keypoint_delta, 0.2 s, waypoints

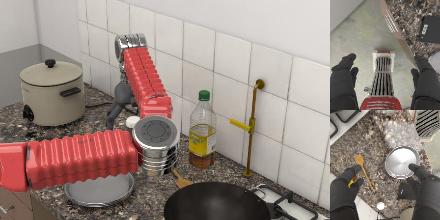R -86 667 1207, 0 100 -1, -99 0 -17, 108, tips 18 -62 147, 18 62 147, -18 62 147, -18 -62 147. L -645 589 1309, 0 100 0, 99 0 11, 126, tips 18 74 147, 18 -74 147, -18 -74 147, -18 74 147. Camera 882, 0 45 89, 100 0 0

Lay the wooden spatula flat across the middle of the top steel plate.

R529516532486500505517502500t500506500i500489500m500489500r500511500 L500500500
